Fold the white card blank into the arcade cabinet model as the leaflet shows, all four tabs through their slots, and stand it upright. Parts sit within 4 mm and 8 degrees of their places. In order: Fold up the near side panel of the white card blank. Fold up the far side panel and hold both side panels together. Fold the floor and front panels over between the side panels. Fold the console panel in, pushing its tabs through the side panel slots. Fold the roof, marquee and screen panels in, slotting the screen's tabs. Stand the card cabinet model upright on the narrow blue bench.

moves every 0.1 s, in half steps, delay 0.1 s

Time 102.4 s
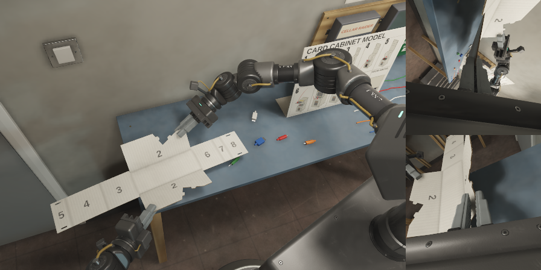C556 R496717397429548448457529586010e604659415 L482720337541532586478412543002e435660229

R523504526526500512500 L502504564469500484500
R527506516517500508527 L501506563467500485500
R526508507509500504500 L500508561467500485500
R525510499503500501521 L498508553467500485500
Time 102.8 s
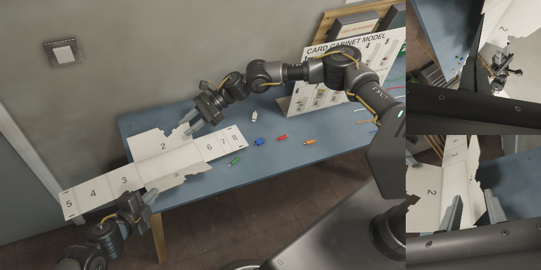C556 R501718402425550456456512589039e611658417 L483721349546545577470427561002e432657243

R521512489 L497508544469498484500
R521514480494498499525 L494510536469498484500
R519512474491498496500 L494512528470498486500
R517510471490498495526e512502500 L492510524470498486500
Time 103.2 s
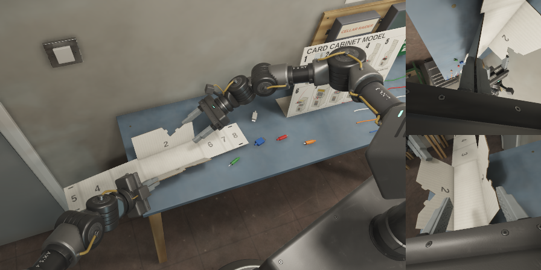C556 R505721399425550456456513589078e615659418 L482723358551556565463446575002e431654257

R515506472491500496500e508500502 L492508521469498484500
R511504476493500497517e506500501 L491506520469498484500
R508502483e509504499 L491502520470500486500
R506504487503498501500e504504500 L489500521470500486500
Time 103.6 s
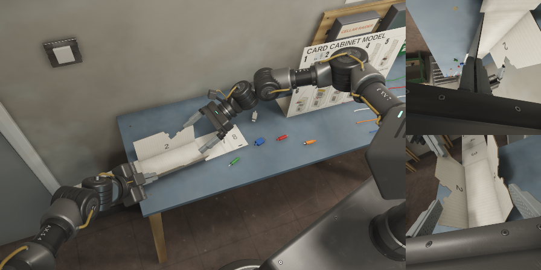C556 R508722394426549453457519588110e617660418 L480725362558563552458468585002e432652268

R507508489509498504500 L489498521469498484500
R505520490517500508496 L491498520470498486500
R504538491525500513500 L491500520471498487500
R502554496526500505485 L493500516478498490500
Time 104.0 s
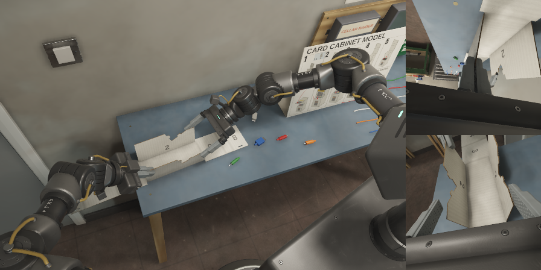C556 R509725392425550457456510589106e619661418 L478724366565566538456492590002e434649279

R501560506521500489500
R499556513516502476492
R497546511515502472500 L497502499502498499500
R500534507513500475500
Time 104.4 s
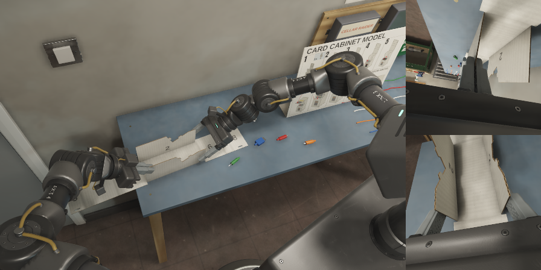C556 R509736394429561465456500590087e615663417 L478724368567567533456500590002e436648285

R500522504507500484500 L500500500
R501514502
R501506502501500497500
hold
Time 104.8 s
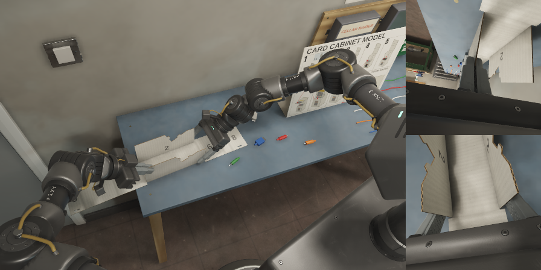C556 R509740395435569468456500590087e609661416 L477724367567566533456500590002e436648285

hold
R499500498
hold
hold
R499500498500500500497 L500500500500498500515
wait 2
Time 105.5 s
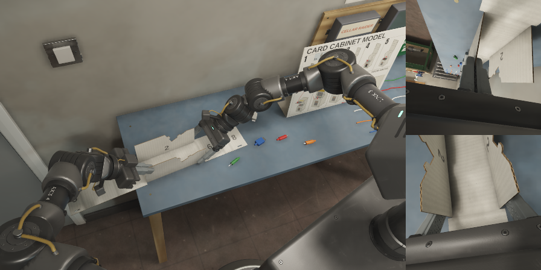C556 R509740395435569468456500590087e609661416 L477724367567567533455500590005e436648285

hold
R501500502500500500497 L500500500
hold
R501500502500500500497
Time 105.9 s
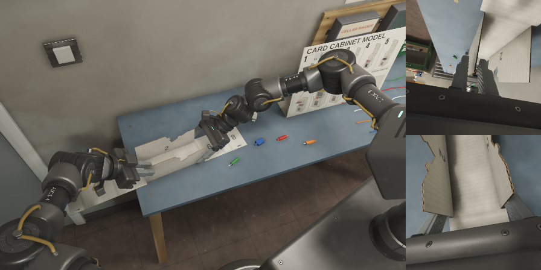C556 R509740394435569468456500590083e609661416 L477724367567566534455500589017e436648285

hold
R500500500
R500500500500500500497
L490484495
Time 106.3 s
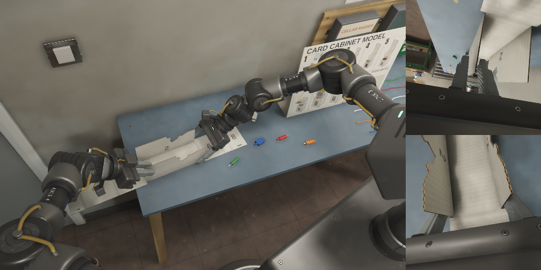C556 R509740395435569468456500590082e609661416 L477724367567566534455500589017e436648285

R500500500500498500500 L467454485
L455440462504502507500e481448451
L460452433513502518500e472448414
R501498497 L471474416520502528497
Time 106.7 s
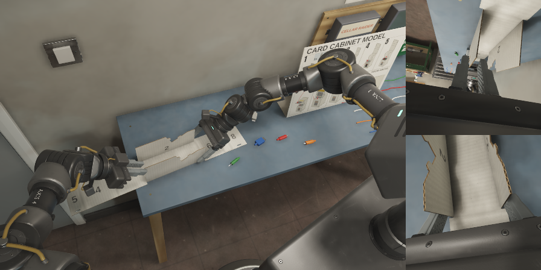C556 R509740395436569468455500589081e609661416 L471716363565568535455497589017e434643280

R501494497 L479490421522500531500
R499486498 L486498436523502533500
R499478503 L489504448521502534497
R501474502 L486506462521502534500
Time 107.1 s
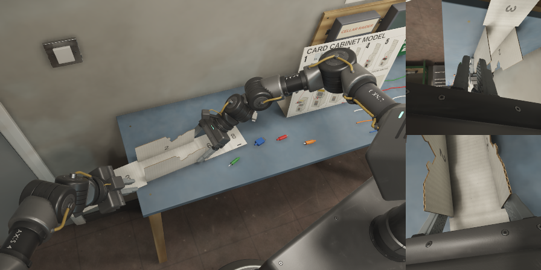C556 R509739394436570468455500589081e609660417 L467714347549574546460473587011e430637259

R501472502 L478506472524500535497
R500470500 L471510480524500535500
R500466500 L467518485524502535497
R500464500 L467528488523502533500
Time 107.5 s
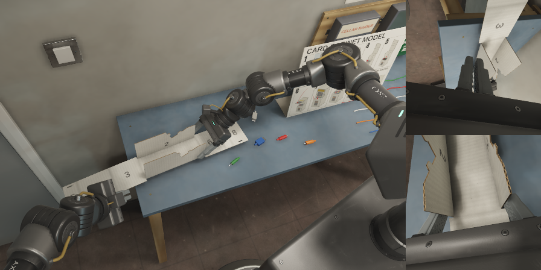C556 R509733394436569468455500590081e610657418 L462716342530576558470450581000e430638246

R500462500 L465536489523500533500
R500462500 L465542489524500535500
R500462500 L465542489524502535500
R499466498 L465540489524502535500
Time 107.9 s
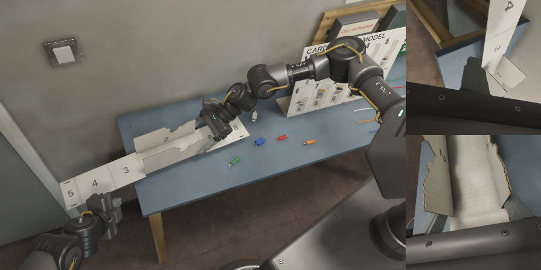C556 R509725395436570468455500590081e611652419 L455723340514571570485432572000e431644238

R500474500 L462536488524500535500e508532476
R500480500 L462530488524500535500
R502486499 L460522492524500535500
R500488500 L455522500523500533500
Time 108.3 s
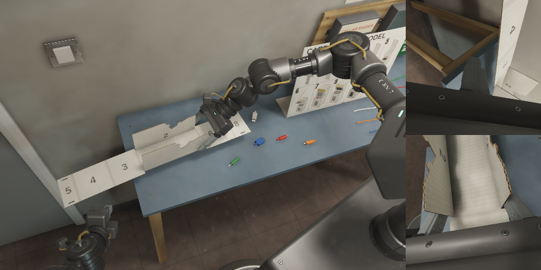C556 R509720394436570468455500590081e612648420 L448730338498560580503420560000e432650233

R500490500 L451524512522500531500
R500492500 L455520542517502523500
L465516581510500513500
L477508585e494520574
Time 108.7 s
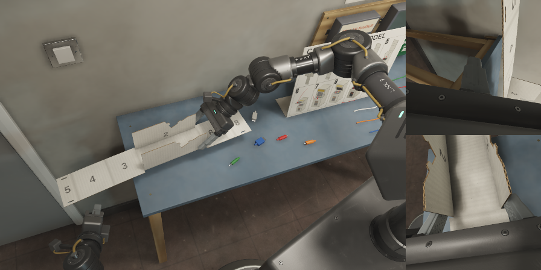C556 R509718394436570468455500590081e612647420 L438734342489548587519415549000e434658235

L491504550
hold
hold
hold
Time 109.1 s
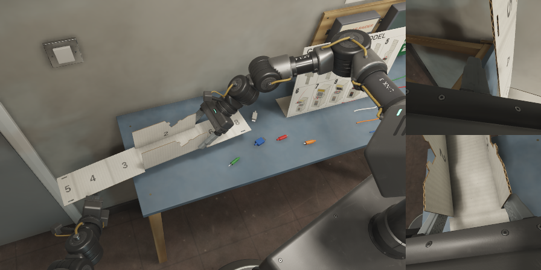C556 R509719395436569468455500590081e612647420 L436735352488547588520415548000e433661245

hold
R499502503
L502500503
L501500502
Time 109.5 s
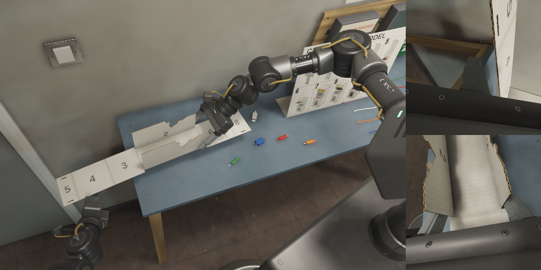C556 R509719395436569468455500590081e612647420 L436735352488547588520415548000e433661245

hold
hold
hold
R500526500500500500495e493512497 L507476503500502500500
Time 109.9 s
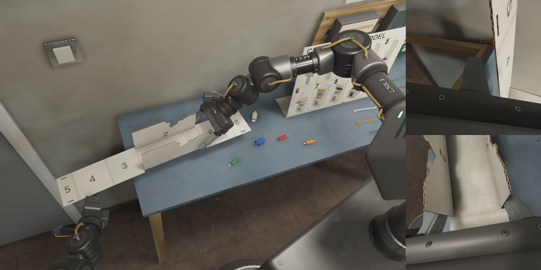C556 R509718394436570468455500589081e612647420 L436735352488547588520415548000e433661245

R500552500e487526494 L510454505503504501500
R502576499 L504448502504506500500
R503582501 L502460499504510500500
R502574499 L510462505504514500500
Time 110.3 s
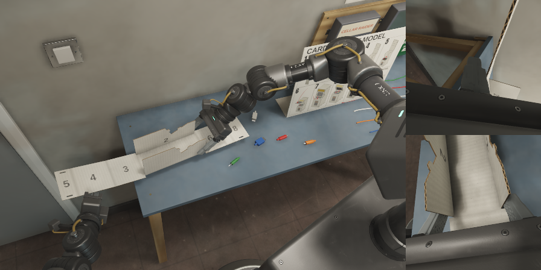C556 R509730394436569468455500589081e611652419 L437728352491545589521414546000e432657243

R500558500 L526460515503516501500
R500536500 L545446524500516500500
R501518502 L561434530498516501500
R502506499 L571422534497516499500
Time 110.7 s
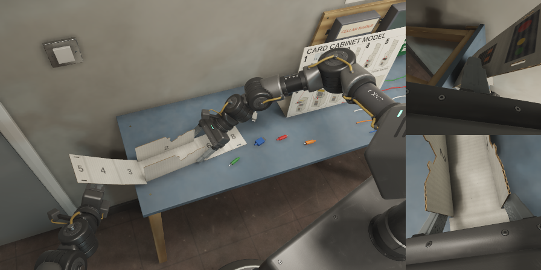C556 R509740395435569468456500590081e609660417 L444718355500544590526413542000e432653241

L574420536496512500500e491458527
L582434541491508501500e491458550
L593458548487502501500e493464580
L596480556481494500500
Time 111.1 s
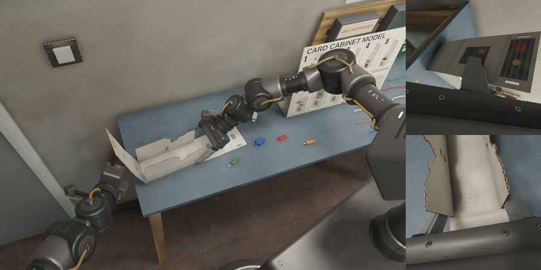C556 R509740394436569468455500589081e609661416 L459704363507548588530415544000e430646248

R501502502 L596494563477488500500
L592500568472484501500
L587504568471480499500e554428693
L571520562471478499500e573434681
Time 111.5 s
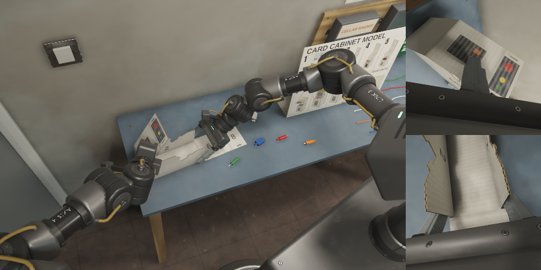C556 R509740394436569468455500590081e609661416 L478703376500562579525424560000e432638275

L557538549473476498500e582454658
L553546540473474498500e591474639
L553546533474476495500
L549546526476480496500
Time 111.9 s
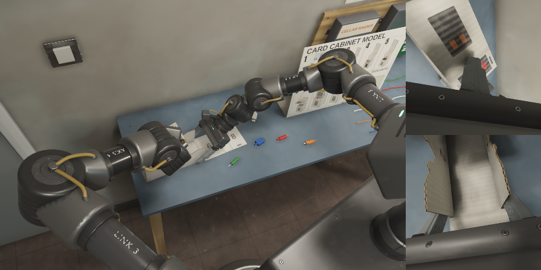C556 R509740395436570468455500589081e609661416 L492711386488577563511438577000e452628313

L538542519482486497500
L521526508489494497500
hold
L499502498
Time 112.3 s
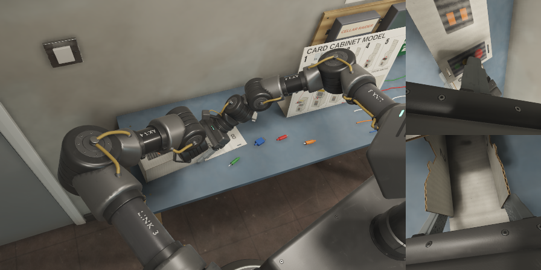C556 R509740395436569468455500589081e609661416 L497716389485582555506445583000e460630322

hold
hold
hold
R500504500500500500509 L504502502
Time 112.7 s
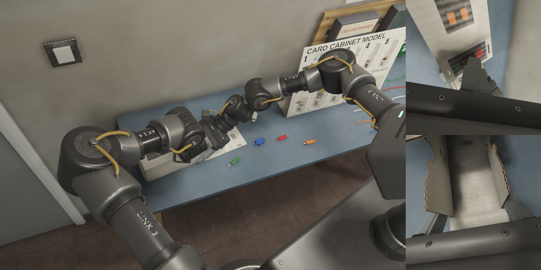C556 R509740395436570468455500589081e609661416 L497717389486582555505445583000e460630322

R500508500 L508506505
L508512505
R500506500500500500509 L505514504
R500506500 L501516502
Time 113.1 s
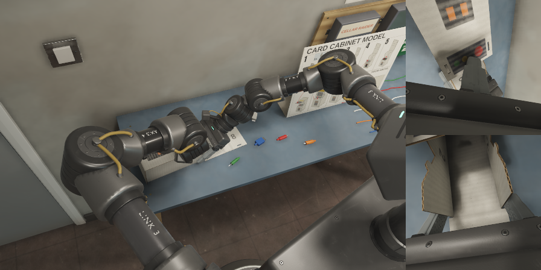C556 R509741395435569468455500590082e609661416 L498718389486582555505445583000e461631323

L500516500
L498516497
L496516498
L496514498
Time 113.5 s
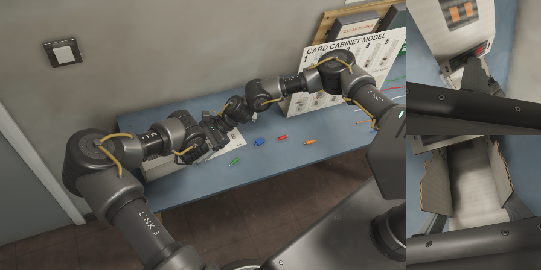C556 R509741395436569468455500589082e609661416 L498721389486582556506445583000e461634323

L496512498
L493512497
L493510497
L493508497
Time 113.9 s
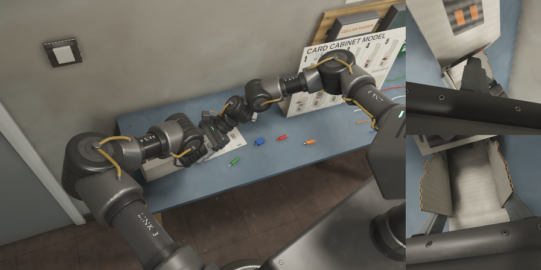C556 R509741395436569468455500589082e609661416 L497723389486582556506445583000e460636322

L497504499
hold
hold
hold
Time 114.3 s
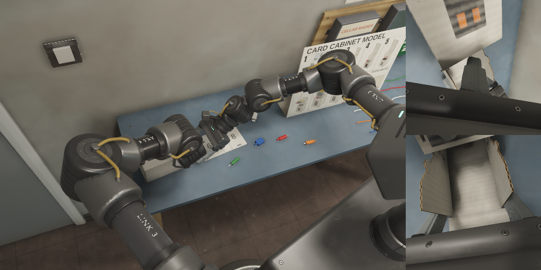C556 R509741395436569468455500589082e609661416 L497724389486582555506445583000e460636322

hold
R500500500500500500506 L496508498
L493512497
L492514495e496504498
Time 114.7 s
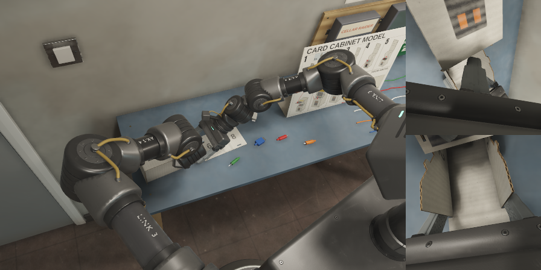C556 R509741395436569468455500589082e609661416 L497724388486582556506445583000e459636321

L493512497
hold
L496506498
L504492502
L513476506
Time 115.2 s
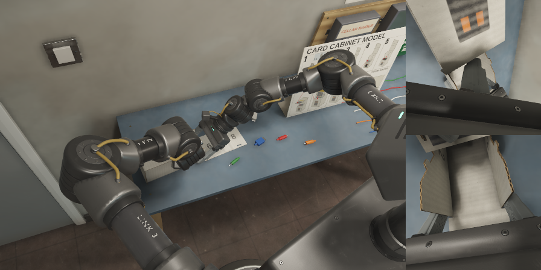C556 R509741395435569468455500590082e609661416 L496725388486582556506444583000e459637321

L514474508
hold
hold
hold
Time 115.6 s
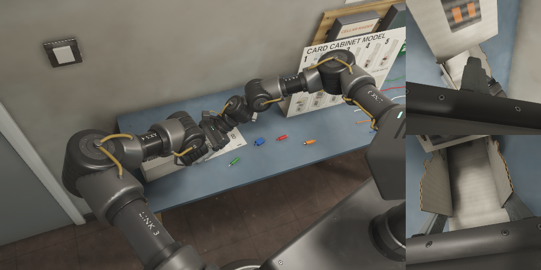C556 R509741395436569468455500589082e609661416 L498721389486582555505445583000e461634323

hold
hold
hold
L502498499
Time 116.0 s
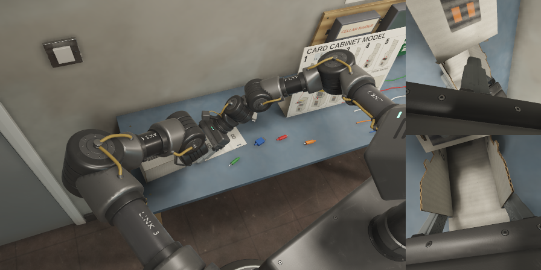C556 R509741395436569468455500589082e609661416 L498722389486582555505445583000e461634323

hold
hold
hold
R500500500500500500516
hold
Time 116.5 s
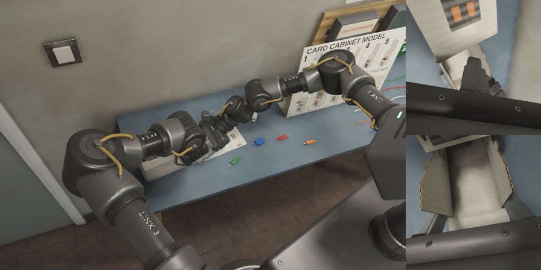C556 R509741395436569468455500589082e609661416 L498721389486582555505445583000e461634323

hold
hold
hold
hold
R516488507 L503482498497498492518
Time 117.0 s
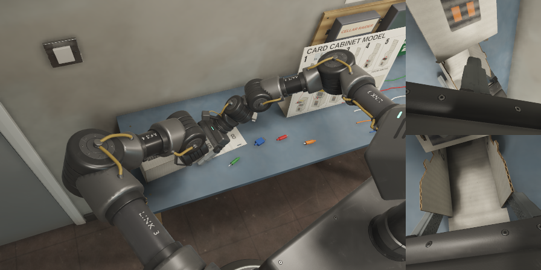C556 R509741395436569468455500589098e609661416 L498721389486582555505445583000e461634323

R543470520 L509450499492494479500
R561456530 L505436497487492468540
R560454528 L493452493485490465540
R550460523500500500493 L472478482484490463540e451496448
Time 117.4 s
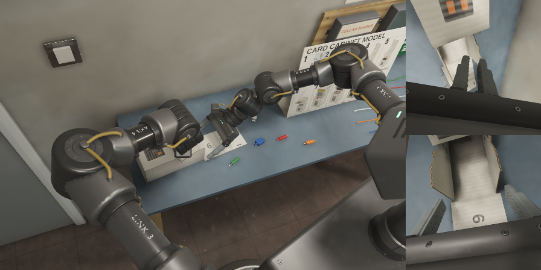C556 R518735399435569468456500590098e616657419 L499712389497587550494450586022e458629319

R539464521 L447490476486492462540e443504434
R533468519499500498485 L434492473486492462540
R530470514 L432496470486492462539
R528468511499498503487 L441494473487490464532
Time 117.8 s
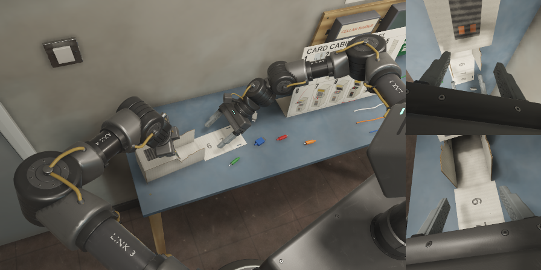C556 R526728403436570468456500590083e626651421 L489710384517590541477463590080e447629307

R528470506499500506500 L454498479485490465500
R527472495494500513476 L467502485485492465509
R527472483487500525500 L474508488486492466500
R528472473484500531467 L478512490487492468500
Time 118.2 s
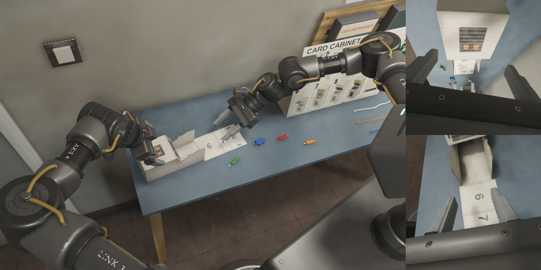C556 R531722403431565466456500590049e634648421 L480710380537586534464480591110e441633298

R527474467482500535500 L485514491489492471500
R524474464481498538468 L490514495491494475500
R522480463481500538500 L492516495491496478500
R515482472486500530500 L494512499492496484500
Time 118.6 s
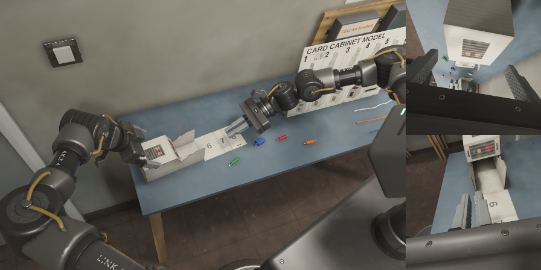C556 R536717397419541459455500589002e648656418 L477713378552580529457495590110e440638296

R509492485
hold
hold
hold
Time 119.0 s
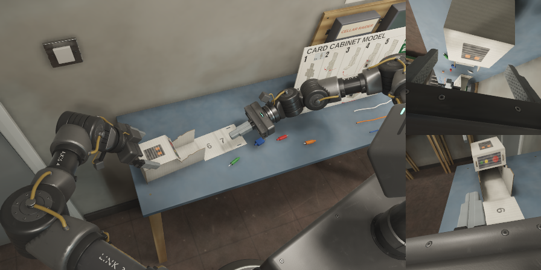C556 R538715394415531458455500590000e653661416 L476714378556578528455500589110e441641297

hold
hold
L513518506
L526536512
L532542513
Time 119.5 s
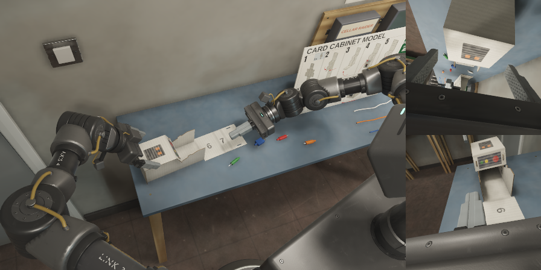C556 R538715394415531458455500589000e653661416 L477715379556578528455500589110e441641298

L526536512500500500496
L524532511
L520526509
hold
